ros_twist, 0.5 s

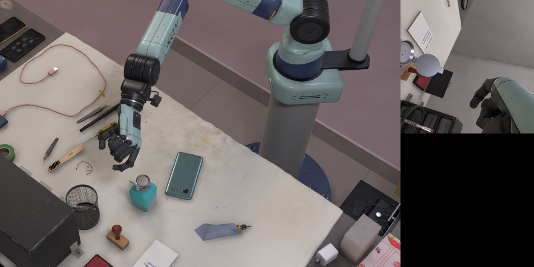R 633 447 213, 75 34 -56, -42 91 0, 37, tips 15 11 113, 15 83 114, 7 43 74, -10 41 66, -21 39 60. Camera 590 1421 1574, -11 -60 -79, -99 12 5

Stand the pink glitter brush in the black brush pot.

twist: {linear: {x: 0.000, y: -0.002, z: 0.001}, angular: {x: 0.00, y: 0.00, z: 0.00}}
gripper: {position: 0.038}
thumb: {thumb_x: 0.000, thumb_y: 0.000, thumb_z: 0.000}
index: {index_x: 0.000, index_y: 0.000, index_z: 0.000}
middle: {middle_x: 0.000, middle_y: 0.000, middle_z: 0.000}
ring: {ring_x: 0.000, ring_y: 0.000, ring_z: 0.000}
little: {little_x: 0.000, little_y: 0.000, little_z: 0.000}
